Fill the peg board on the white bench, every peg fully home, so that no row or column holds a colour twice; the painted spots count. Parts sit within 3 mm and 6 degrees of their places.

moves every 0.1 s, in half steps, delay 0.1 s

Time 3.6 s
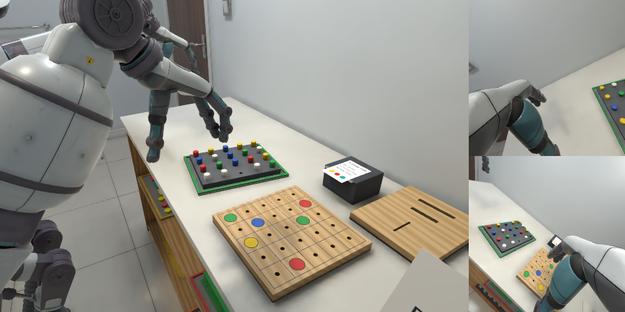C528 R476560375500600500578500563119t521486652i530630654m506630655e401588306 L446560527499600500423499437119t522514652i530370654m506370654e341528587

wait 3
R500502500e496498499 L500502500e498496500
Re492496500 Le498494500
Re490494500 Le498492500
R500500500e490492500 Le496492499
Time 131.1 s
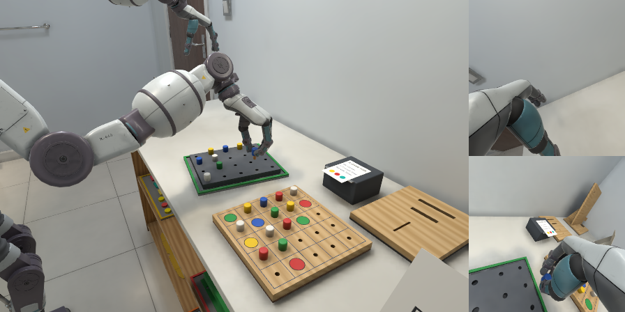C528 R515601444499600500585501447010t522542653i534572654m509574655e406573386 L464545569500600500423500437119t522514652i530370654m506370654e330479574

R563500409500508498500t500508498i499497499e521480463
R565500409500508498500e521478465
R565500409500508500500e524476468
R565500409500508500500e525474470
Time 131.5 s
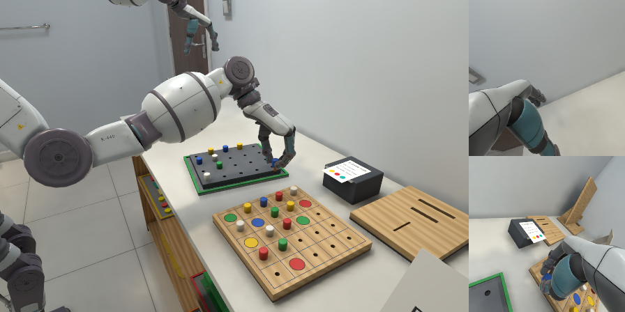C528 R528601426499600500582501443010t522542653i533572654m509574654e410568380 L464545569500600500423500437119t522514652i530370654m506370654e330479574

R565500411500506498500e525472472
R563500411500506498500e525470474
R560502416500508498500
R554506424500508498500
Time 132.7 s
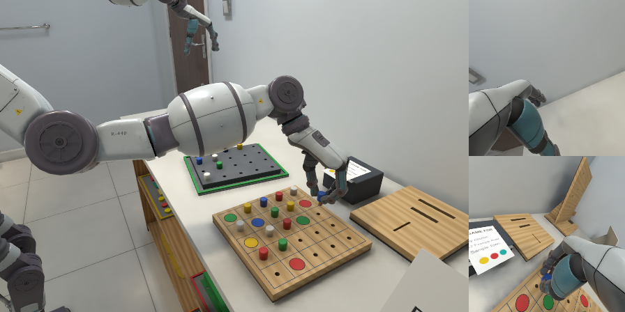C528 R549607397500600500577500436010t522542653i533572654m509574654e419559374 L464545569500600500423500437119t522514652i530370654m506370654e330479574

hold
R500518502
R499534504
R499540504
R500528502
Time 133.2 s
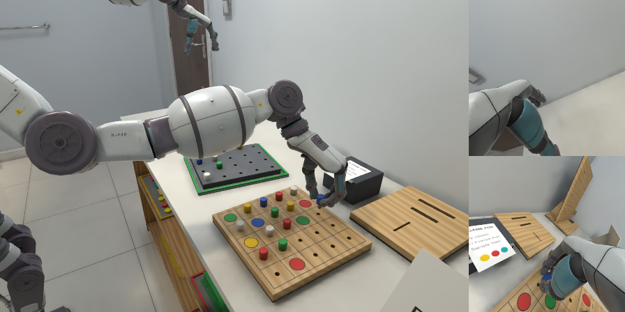C528 R548611397500600500577500436010t522542653i533572654m509574654e418560375 L464545569500600500423500437119t522514652i530370654m506370654e330479574

R500520502
R498514500
hold
R500502500
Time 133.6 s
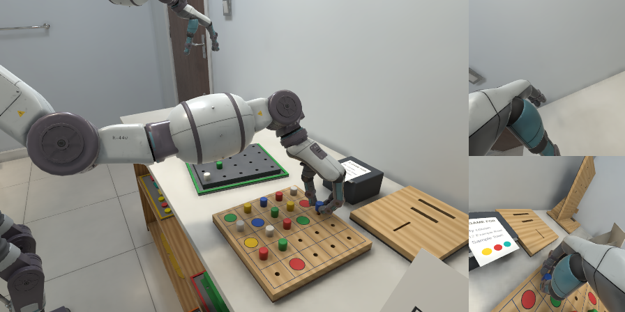C528 R548615397500600500577500436010t522542653i533572654m509574654e418560376 L464545569500600500423500437119t522514652i530370654m506370654e330479574

hold
hold
hold
R500512500
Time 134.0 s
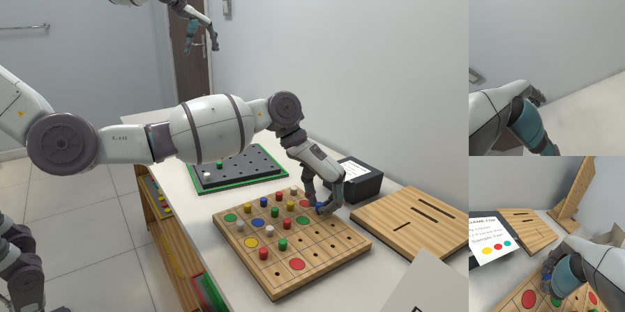C528 R548615397500600500577500436010t522542653i533572654m509574654e418560376 L464545569500600500423500437119t522514652i530370654m506370654e330479574

R500524500
R500522500
R500510500
Rt500509497
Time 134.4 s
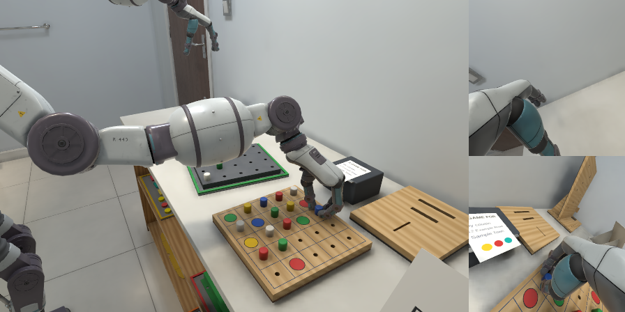C528 R548618397500600500577500436010t522542653i533572654m509573654e418561377 L464545569500600500423500437119t522514652i530370654m506370654e330479574

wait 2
Rt500504499i500498500m500498500
Rt500500501i500499500m500499500
Rt500499500i500501500m500501500
hold
Rt500499500i500502500m500501500
Rt500498500m500501500
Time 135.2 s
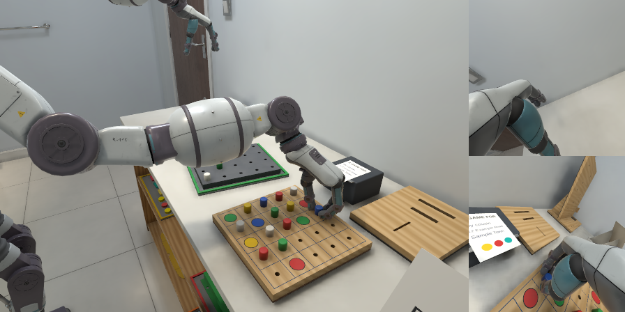C528 R548618397500600500577500436013t521541653i534573655m509576654e418561377 L464545569500600500423500437119t522514652i530370654m506370654e330479574

Rt500495500i500505500m500504500
Rt500494500i500505500m500505500
Ri500505500
Rt500496501i500504500m500500499
R500496500m500498500
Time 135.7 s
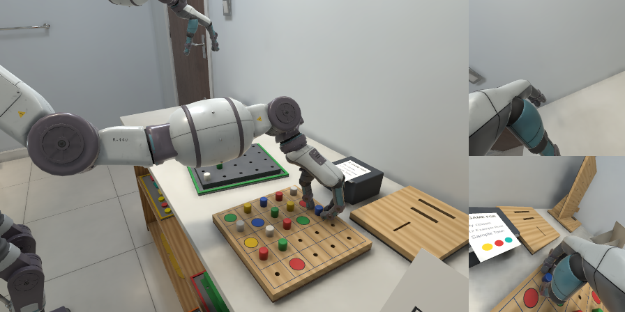C528 R548618397500600500577500436022t521537653i533578654m509580654e418561377 L464545569500600500423500437119t522514652i530370654m506370654e330479574

R500482500
R498462500i500499500
R495444503t500501500i500499500
R480438510m500501500
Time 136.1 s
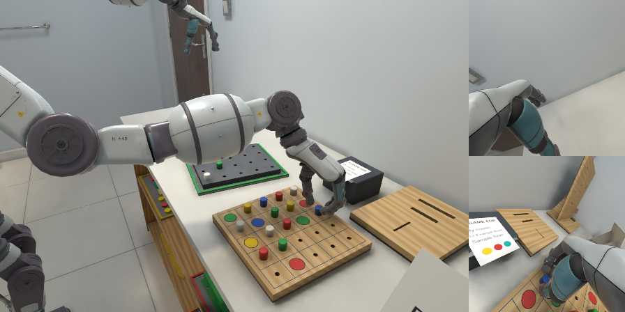C528 R548612398500600500577500436023t521535654i533579654m509578654e418560375 L464545569500600500423500437119t522514652i530370654m506370654e330479574

R462440522500498500500e485510477
R440452535500496502500t500501500e472522473
R422468547500494502500e460532476
R409486555500492502500
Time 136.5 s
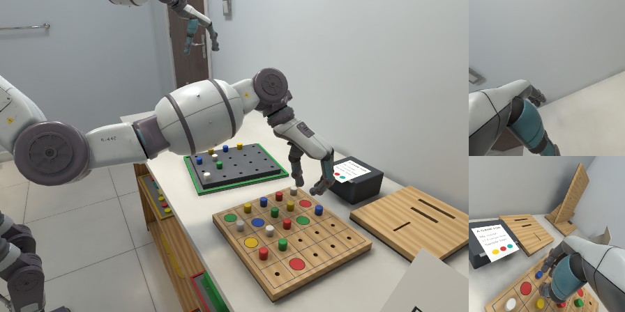C528 R537601404501600500578499438022t521537653i533579654m509579654e412565370 L464545569499600500423500437119t522514652i530370654m506370654e330479574

R406496558500490502500
R405502556500490502500
R405502556500492502500
R406502558501492504500e456532495
